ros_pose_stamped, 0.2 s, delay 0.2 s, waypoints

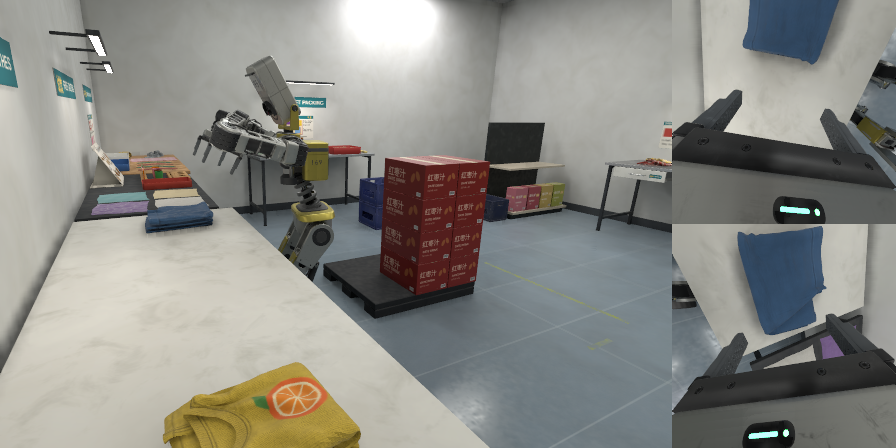R 391 -209 1081, 40 22 -89, 88 17 44, 110. L 340 59 1080, 46 -9 -88, -88 -18 -44, 110. Base. Camera 315 1744 1295, -26 -93 -27, -96 27 1
right_pose: {position: {x: 0.3910, y: -0.2090, z: 1.0810}, orientation: {x: 0.604, y: 0.761, z: 0.218, w: 0.092}}
right_gripper: {position: 0.1100}
left_pose: {position: {x: 0.3401, y: 0.0588, z: 1.0796}, orientation: {x: -0.738, y: 0.630, z: -0.209, w: 0.120}}
left_gripper: {position: 0.1100}
base: {forward: 0.0000, left: 0.0000, turn_left: 0.000}

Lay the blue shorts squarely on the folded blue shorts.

finished: true
